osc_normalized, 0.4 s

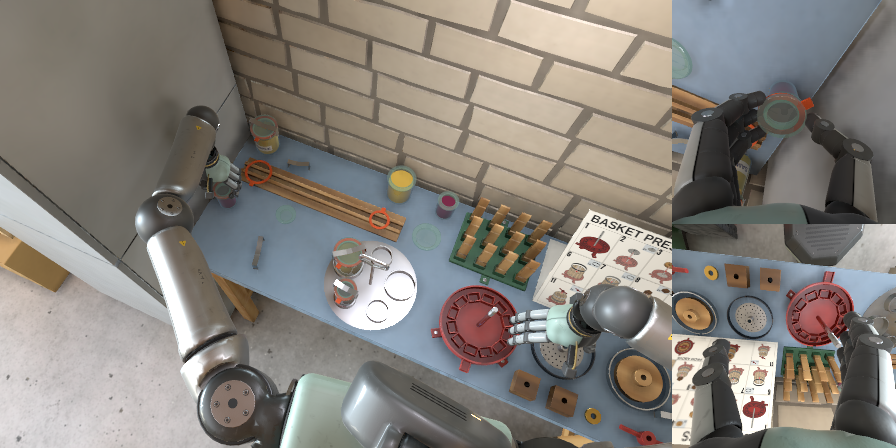R 351 -291 267, -1 0 -100, 0 100 0, 126, tips 0 -75 145, 23 74 147, 0 74 147, -23 74 147. L 603 545 89, 0 0 -100, -24 97 0, 52, tips 0 33 144, 23 -29 146, 0 -37 147, -23 -28 146. Base. Camera 50 68 1291, 40 11 -91, 24 -97 -1

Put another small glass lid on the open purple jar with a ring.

[0.000, 0.000, 0.000, 0.000, 0.000, 0.000, -1.00, 0.000, 0.000, 0.000, 0.000, 0.000, 0.000, 0.000, 0.000, 0.000, 0.000, 0.000, 0.000, 0.000, -0.020, -0.001, 0.000, 0.000, 0.000, 0.41, 0.000, 0.000, 0.000, 0.000, 0.000, 0.000, 0.000, 0.000, 0.000, 0.000, 0.000, 0.000, 0.000, 0.000, 0.000]
